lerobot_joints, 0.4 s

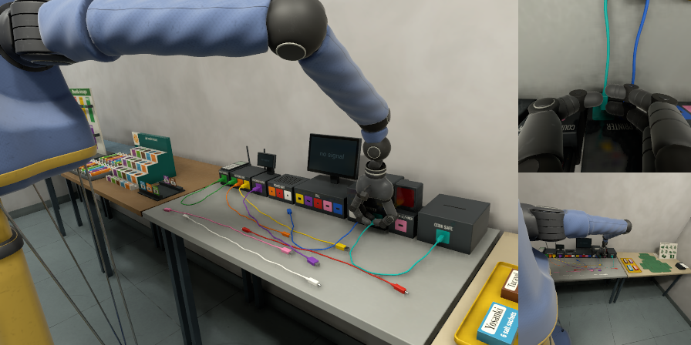R joints 81 74 -115 76 -49 9 14, 654 -793 33, 13 8 -99, 15 98 10, 3, tips 0 -14 158, 15 10 159, -15 12 160. Torso joints 884. Base. Camera -368 -1119 570, 77 56 -31, 57 -82 -9
{"j1.pos": 81.1, "j2.pos": 74.5, "j3.pos": -115.4, "j4.pos": 76.5, "j5.pos": -48.6, "j6.pos": 8.8, "j7.pos": 14.1, "grip.pos": 2, "thumb_x.pos": 0.0, "thumb_y.pos": -14.0, "thumb_z.pos": 158.5, "index_x.pos": 15.2, "index_y.pos": 9.8, "index_z.pos": 159.3, "middle_x.pos": -15.2, "middle_y.pos": 12.4, "middle_z.pos": 160.0, "t1.pos": 883.6, "forward.pos": 0.0, "left.pos": 0.0, "turn_left.pos": 0.0}

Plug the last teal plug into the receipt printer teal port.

{"j1.pos": 80.8, "j2.pos": 73.2, "j3.pos": -115.2, "j4.pos": 74.5, "j5.pos": -48.6, "j6.pos": 9.6, "j7.pos": 13.9, "grip.pos": 0, "thumb_x.pos": 0.0, "thumb_y.pos": 5.7, "thumb_z.pos": 145.3, "index_x.pos": 15.2, "index_y.pos": -4.9, "index_z.pos": 150.6, "middle_x.pos": -15.2, "middle_y.pos": -5.8, "middle_z.pos": 149.7, "t1.pos": 883.5, "forward.pos": 0.0, "left.pos": 0.0, "turn_left.pos": 0.0}
